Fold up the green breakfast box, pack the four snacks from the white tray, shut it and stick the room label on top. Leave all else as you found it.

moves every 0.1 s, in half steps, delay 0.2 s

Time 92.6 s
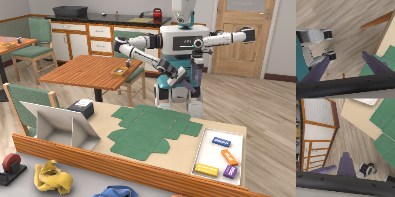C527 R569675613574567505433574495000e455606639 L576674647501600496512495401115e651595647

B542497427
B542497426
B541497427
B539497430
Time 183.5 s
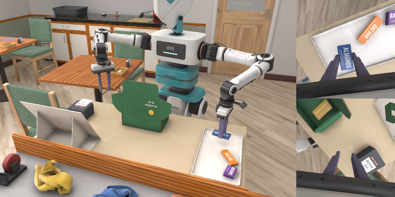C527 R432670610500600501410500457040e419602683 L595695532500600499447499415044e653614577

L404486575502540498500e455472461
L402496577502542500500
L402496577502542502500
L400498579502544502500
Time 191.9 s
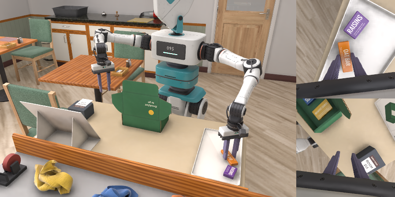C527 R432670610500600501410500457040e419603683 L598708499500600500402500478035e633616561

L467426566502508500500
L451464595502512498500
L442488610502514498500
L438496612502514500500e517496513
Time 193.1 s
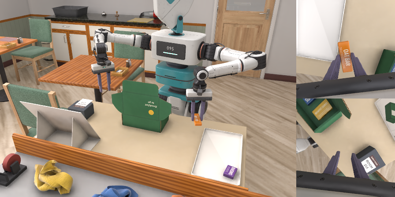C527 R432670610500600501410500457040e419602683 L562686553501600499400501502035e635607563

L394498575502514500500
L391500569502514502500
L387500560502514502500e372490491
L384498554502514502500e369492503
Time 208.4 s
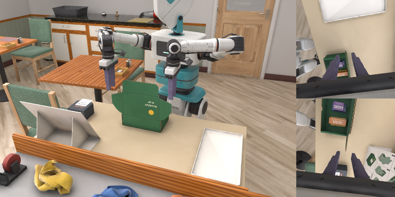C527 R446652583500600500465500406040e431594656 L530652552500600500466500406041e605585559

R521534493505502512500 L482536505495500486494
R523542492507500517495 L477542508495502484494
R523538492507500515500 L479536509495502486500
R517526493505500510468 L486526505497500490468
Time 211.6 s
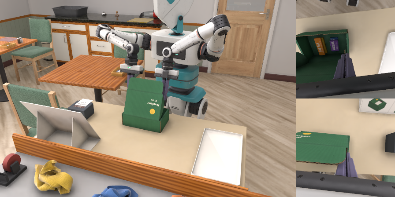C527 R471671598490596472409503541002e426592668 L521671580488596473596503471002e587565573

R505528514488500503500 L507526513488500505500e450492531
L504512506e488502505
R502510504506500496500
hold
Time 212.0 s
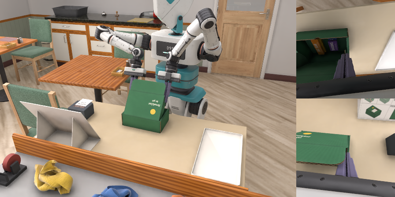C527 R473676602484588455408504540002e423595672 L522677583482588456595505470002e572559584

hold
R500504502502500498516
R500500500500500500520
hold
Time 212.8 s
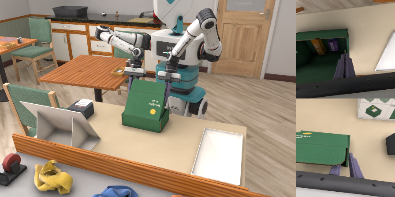C527 R473676602484588455408504540022e423595672 L522677583482588457595505470002e573559584

R509494541527494492505
R484492553529490486500
R452492553525486482521
R433496511510480475500
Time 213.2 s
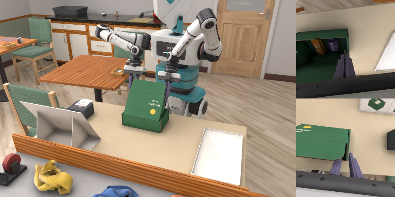C527 R473675608490594467407503537022e423594674 L523677583482588457595505470002e573559584

R429500459494472468538
R442500418487468463500
R457500395485466463520e496528466
R470498392482466465500
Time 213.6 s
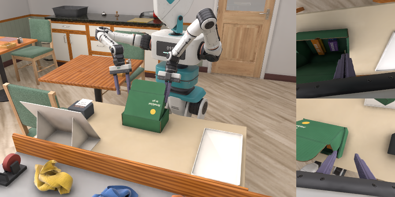C527 R459674606516594471405523521061e419602694 L523677583482588457595505470002e573559584

R475498396482468465522
R510506409484470465500
R556518422486472467516
R592528446488478475500e519544435
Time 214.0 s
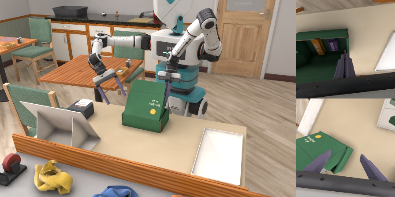C527 R453674583550581469414551494103e418610682 L523677583482588457595505470002e573559584

R612534470489484481509
R605530485493488487500
R585524492495492492500
R556518498498496494500
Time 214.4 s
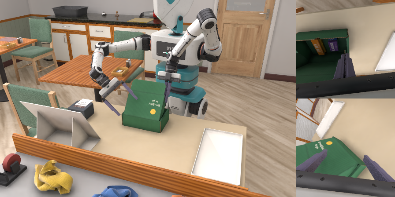C527 R473680573569567472428565477127e422621667 L523677583482588457595505470002e573559584

R534518504502500496500
R518512505
R506506502
hold
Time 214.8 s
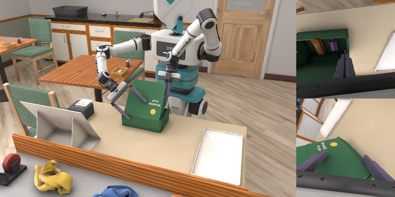C527 R484684573572564473431567475127e424625664 L523677583482588457595505470002e573559584

hold
L500502500502500498516
L500500498500500500520
hold
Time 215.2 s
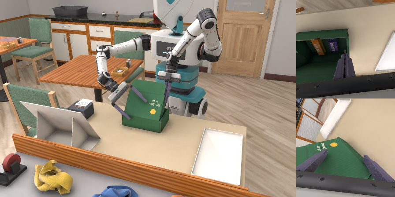C527 R484684573572564473431568475127e424626664 L523677583482588457595505470002e573559584

hold
hold
L502500504502500498500
L508496523515502493500
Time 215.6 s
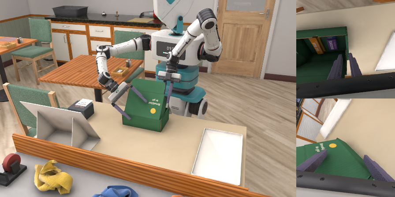C527 R484684573572564473431568475127e424626664 L523677583482588457595505470022e573559584

L519490541529504490505
L535482541542500499500
L548478531553494512506e661534437
L545478513550490524500e682550451
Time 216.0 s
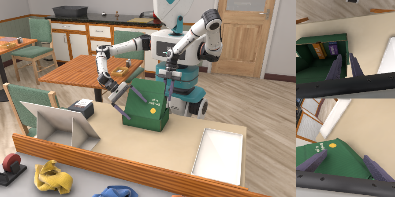C527 R484684573572564473431568475127e424626664 L526675589485594471595505469027e579559581

L536480499544488531500e681576471
L523480494544484533500
L511478491545482537500
L503476490547482539504
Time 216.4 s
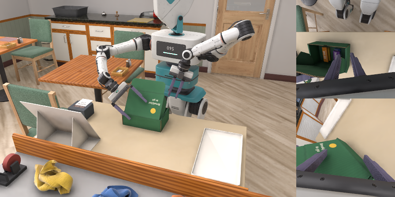C527 R484684573572564473431568475127e424625664 L535670591467594504593533484033e617570571

L495476492549482540500e610646528
L491474491549482540500e584630538
L489474487549480540500e555594540
L487472485549480540500e540558537
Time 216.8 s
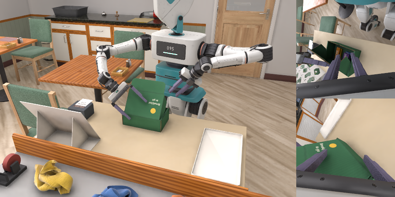C527 R484684573572564473431568475127e424625664 L535665590439573530579560514037e648601574

L487472485549482540500e524534528
L487470483549482540503
L487468481549482542500
L491470481543482537500
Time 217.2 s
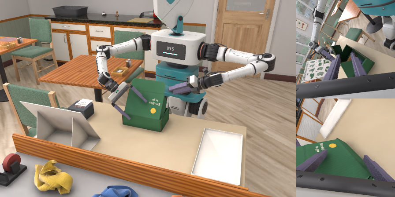C527 R484684573572564473431568475127e424626664 L532659586416537540554568549037e657616582

L493476483536484529500
L495484488523490520500
L496492494509496509500
hold
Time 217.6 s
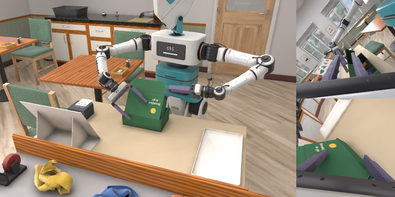C527 R484684573572564473431568475127e424626664 L530653582407503535530560574040e657618581

L500500502
hold
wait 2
L489500507
L475502516498500502496
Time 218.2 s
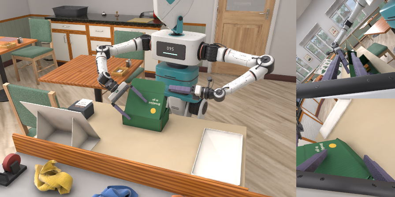C527 R484684573572564473431568475127e424626664 L530653582406500535528559576040e656618580

Re500500502 L462504523496500502500e478508476
L458504527496500502494e474512474
L462504525e476510476
L471502518498500500466
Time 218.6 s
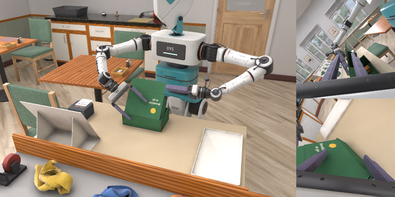C527 R484684573572564473431568475127e424626664 L525653585406500535528560575040e653619577

L485502509
hold
hold
L500502502496500502500
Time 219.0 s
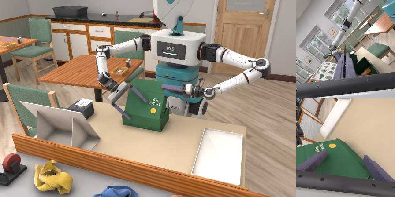C527 R484684573572564474431568475127e424626664 L519654589406500535528561574002e649620573

L501508508479500509500
L505516514461500515500
L507524517444500520500
L507530517432500525500
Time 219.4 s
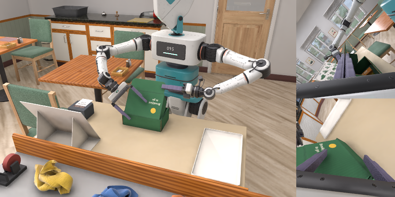C527 R484684573572564474431567475127e424626664 L519654590406500535526567569002e649621573

L505536514426500527500
L503538512424500529500
L502540506422498529500e492518495
R502502500500500500496 L502538502422498529500
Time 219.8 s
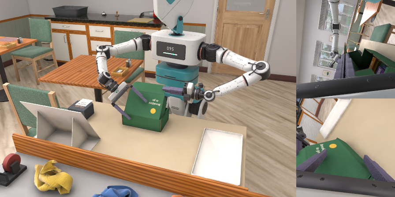C527 R484684573572564474431567475127e424626664 L520661594406500535511595530002e649625574

R504502502496496502500 L500536498424498529500
R508504507492492503500 L498534494426500527500
R506502504492494503500 L497530488428500525500
L495524486434498523500
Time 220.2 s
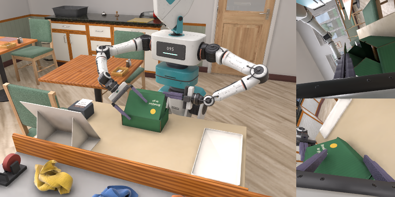C527 R485685573572564474431567473126e424626664 L521669595406500535490596473002e648629573

L495518486448498520500
L497512488463500515500
L497506492479498509500
L498502498498498502500
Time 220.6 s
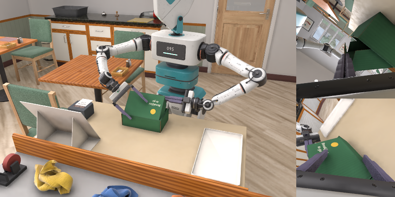C527 R486685574572564473430564469123e424626664 L520674592406500535475569432002e646634572

L502494506523498492500e500490498
L505488510543500485500
L505480512560500478500
L505474512570500475500
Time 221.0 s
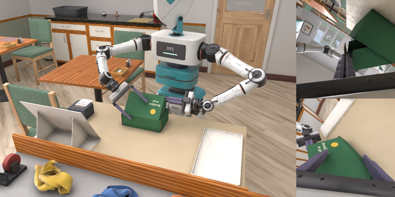C527 R486685574572564473430565469123e424626664 L520675592406500535475567430002e646633572

L503470510570500475500
L502470506564500478534
R500502502 L502480506543500485500
L504494506523500492538
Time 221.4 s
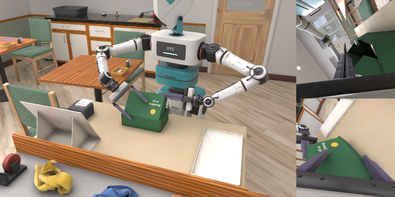C527 R486685574572564473430565469123e424626664 L521669595406500535490595472002e648630573

hold
hold
hold
L504500502
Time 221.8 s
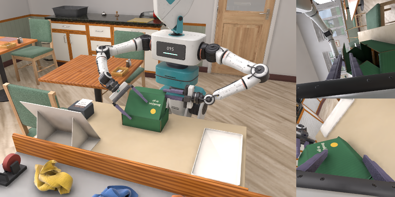C527 R486685574572564473430565469123e424626665 L521667596406500534498600494036e649628574

L526498506502500500500
L547496509504502496500
L545490509505508484500
L530484508504512470503
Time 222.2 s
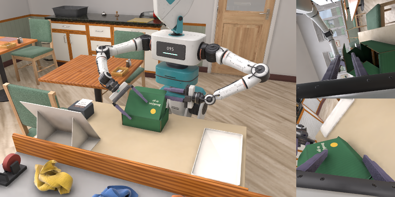C527 R485685574572564473430565469123e424626665 L523667596406500534498600494040e651627575

L514480505505514462505
L498480502505514462500
L488480499503514462500
Re500500498 L486478499503516458503e467478462
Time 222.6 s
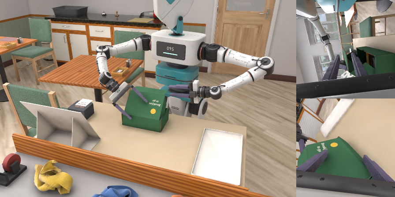C527 R485685574572564473430565469123e424626665 L531664598411517542517599497040e658620582

L484476499503516452500e446464444
L482474501502518446508e427448433
L482476505500518444500
L479478511498518442515
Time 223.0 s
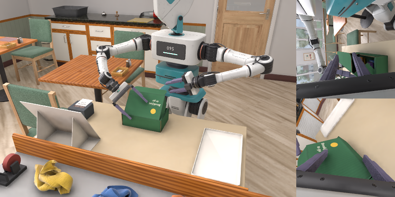C527 R486685574572564473430565469123e424626665 L528658598426542552547588495048e651615574

L475484520496516440500
L472494528492516441524
L471502538490516443500
L469508546486516443527e329426506
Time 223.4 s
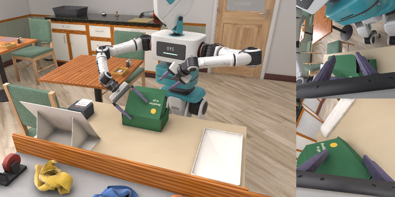C527 R486685574572564473430565469123e424626665 L523654600459570559579559485071e625599560

L467512548484516443500e320438527
L467518546486514449508e335464538
L470532534490510467500
L477538520495504484500
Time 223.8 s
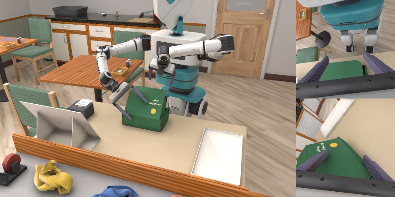C527 R486685574572564473430565469123e424626665 L516655609502584554594517470119e588584561

L487524507
hold
hold
hold
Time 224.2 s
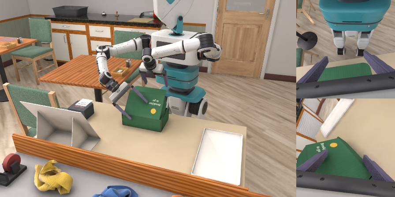C527 R485685574572564473430565469123e424626665 L511661614519585549594499465124e569584566

R500502500500496500500 L492520495498498502500
R502502500500494500500 L487538491492496503500
L491542491488498505500
L495540492483500507500
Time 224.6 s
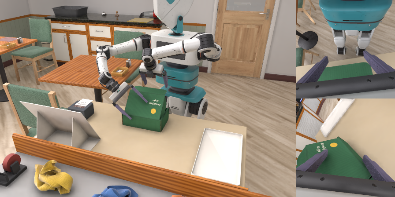C527 R485685574572564474431565468123e424626664 L510663614518585549594500466124e569585565

L490550475479500509500
L483564453475500508500
L476570436471500510500
L473570428467500512500
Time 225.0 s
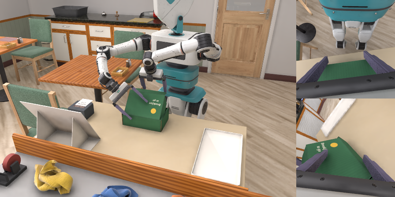C527 R486684574573564474431565467123e424627663 L509673611513591539594500467124e567584566

L475556430467500512500
L480540440467500512500
R502502504500498500497 L487524459469498510500
L497512480475496506500e482464535
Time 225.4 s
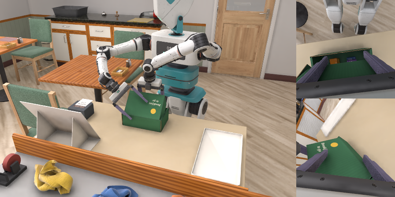C527 R486685574572564474431565468124e424627664 L504687598506598518594500466124e563584569

R507504511504498500500 L509496515484494503500e485458539
R507502509 L520476552490494501500e489452545
L530446584486498503500
L535422597480498505500
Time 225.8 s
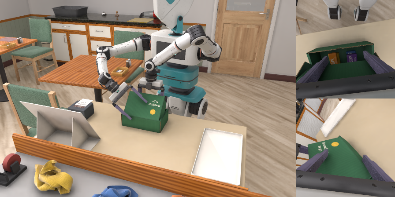C527 R486685574573564474431565467121e424627664 L503689595498600498594501466124e560576576

L529404572482498505500
L516404533488500501500
L497456482488500503500
R500502498500498502493 L480520442486500505500
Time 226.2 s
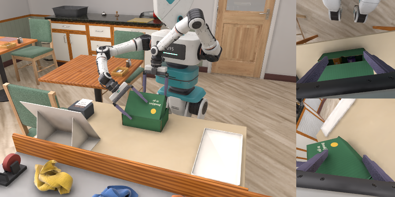C527 R486685574573564475431565467121e424627664 L509673612494599485594501467124e562558593

L475562428488500503500
R502502500496496502483 L477580430492500501500
R508508505488490503500 L480574440498500500500
R514510505479482507486 L485560455502500498500e474546464
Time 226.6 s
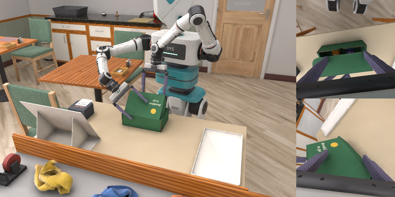C527 R486685574572564475431565467121e424627663 L506674603491596475594500467124e561557596

R518516507473476510500 L494544477502500500500e485542461
R521520510471472512500 L502530502502498500500e490532471
R519524511471470514500 L507514517e492512493
R517528511475472512500 L509502521
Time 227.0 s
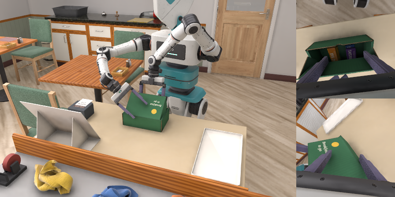C527 R488686574573563474433556451097e424629664 L503688594492597476594500467124e554567589

R511528513485482511500 L503492514
R507524513493492508500 L500492504
hold
hold
